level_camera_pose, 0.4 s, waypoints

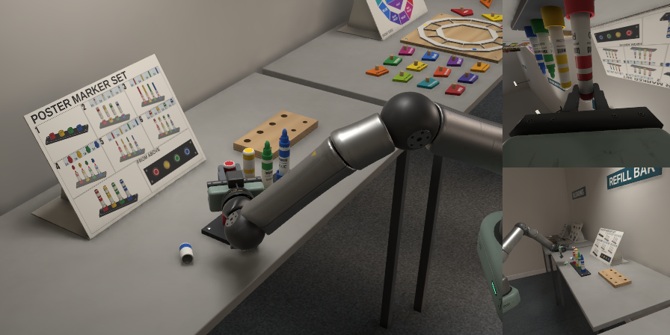R -56 783 1321, -16 1 99, -99 1 -16, 25. Base. Camera 1712, -1 51 86, 100 1 0
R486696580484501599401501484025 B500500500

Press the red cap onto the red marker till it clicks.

R486698580484501599401501484000
